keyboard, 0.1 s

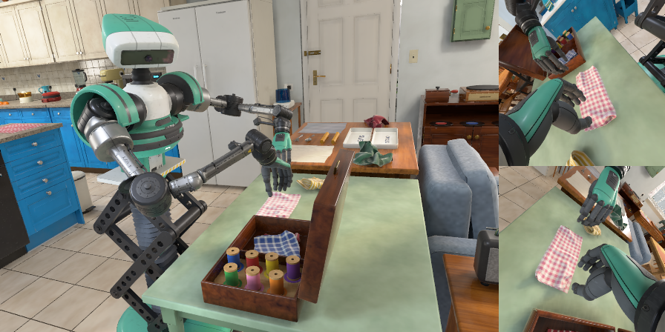R 42 447 1064, 0 100 -1, 49 1 87, 36, tips 15 22 124, 21 72 126, 4 72 125, -13 73 122, -28 75 109. L 73 445 1263, 0 100 0, 22 0 98, 35, tips 15 -22 125, 21 -72 126, 4 -72 125, -13 -72 122, -28 -74 109. Base. Camera 564, -3 32 95, 100 9 0

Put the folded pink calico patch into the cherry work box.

R> d8 f5 w3 q2 z11 L> a8 f5 s3 e1 z12 little 0 -2 0
